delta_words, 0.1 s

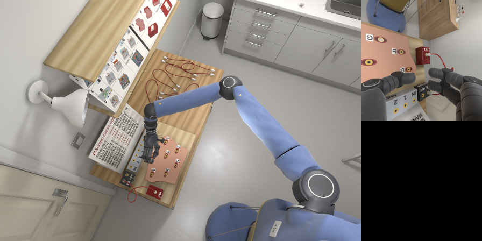R -180 1414 320, -1 69 -72, -38 -67 -64, 25, tips 0 -25 158, 15 23 160, -15 23 160. Base. Camera 2438, 0 93 38, 100 0 0

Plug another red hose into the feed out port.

R right 20 down 10 away 6 tipaway 8 ccw 11 tipleft 5t500499500i500500500m500501500 B500500500
